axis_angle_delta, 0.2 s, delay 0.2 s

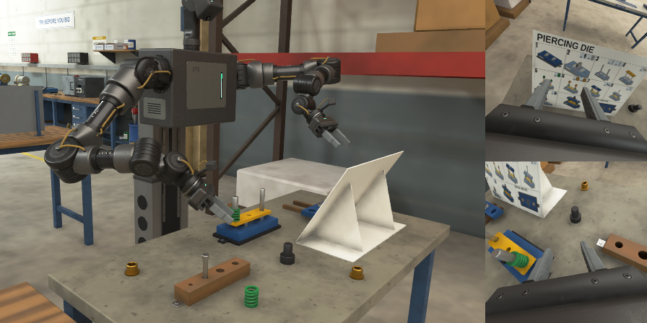R 487 -289 115, 60 48 -64, 62 -78 0, 54. L 582 216 280, 82 -7 -57, -8 -100 0, 60. Camera 1187 -1156 506, -59 78 -21, 79 61 4

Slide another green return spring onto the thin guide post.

right position: 4.7 -3.7 -0.4; rotation: -0.02 0.01 -1.00 19.5
left position: 0.0 0.0 0.0
